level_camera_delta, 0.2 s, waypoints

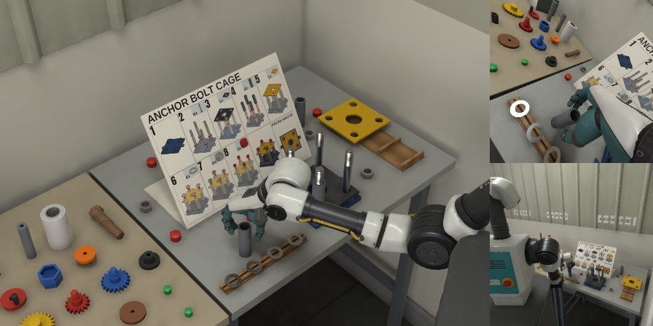R -24 1161 1086, 0 100 0, -89 0 46, 46, tips 15 16 124, 24 77 125, 6 78 125, -10 41 66, -22 39 60. Base. Camera 1237, -1 66 75, 100 2 0

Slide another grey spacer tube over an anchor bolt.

R499500500500500500499t500500500i500499500m500500500r500500500l501500500 B500500500
